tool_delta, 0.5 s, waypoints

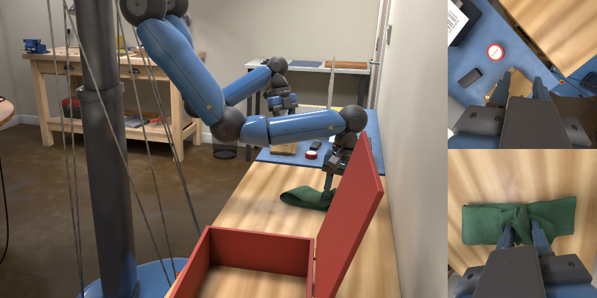R 307 514 1034, -10 99 4, 93 10 -36, 36. L 224 442 1416, 17 96 -21, -94 9 -32, 43. Base. Camera 544, 0 34 94, 100 0 0

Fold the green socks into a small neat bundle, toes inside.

R500528458493500500506 B500500500
